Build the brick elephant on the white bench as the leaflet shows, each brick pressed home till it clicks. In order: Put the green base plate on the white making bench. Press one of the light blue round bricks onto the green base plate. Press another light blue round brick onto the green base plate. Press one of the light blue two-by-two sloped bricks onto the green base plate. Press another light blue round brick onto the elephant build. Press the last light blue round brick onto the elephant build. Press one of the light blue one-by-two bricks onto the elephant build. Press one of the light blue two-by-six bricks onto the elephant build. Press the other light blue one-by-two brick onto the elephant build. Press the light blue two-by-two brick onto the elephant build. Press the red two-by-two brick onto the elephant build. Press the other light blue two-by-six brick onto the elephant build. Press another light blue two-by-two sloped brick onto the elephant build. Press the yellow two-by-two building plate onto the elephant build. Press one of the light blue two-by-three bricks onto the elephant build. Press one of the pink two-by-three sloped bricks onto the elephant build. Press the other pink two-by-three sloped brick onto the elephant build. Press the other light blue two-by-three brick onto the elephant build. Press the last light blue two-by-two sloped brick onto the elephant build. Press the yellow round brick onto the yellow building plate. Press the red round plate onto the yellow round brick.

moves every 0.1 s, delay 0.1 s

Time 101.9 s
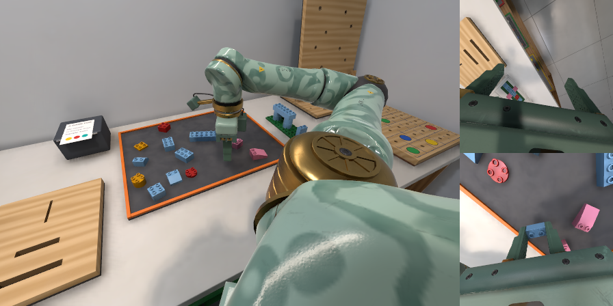C539 R500584353499600500508500600031e571543349 L415542226500600500472500404110e429496156 E427539

R540482523500520499500e527498478
R544486526500520499500
R544487526500520499500
R545488526501520499500
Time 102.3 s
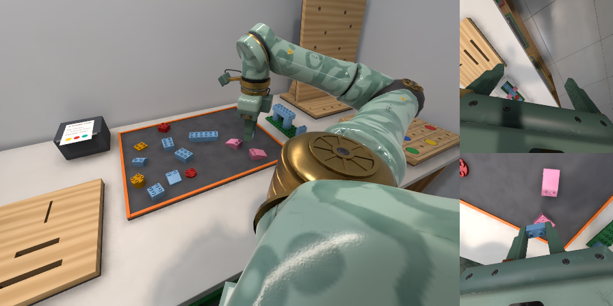C539 R516576363499600499537501593031e581542341 L415542226500600500472500404110e428496156 E427539

R545489526501520499500
R545491525501519499500e514495482
R545494526500519499500
R545498526500520500500
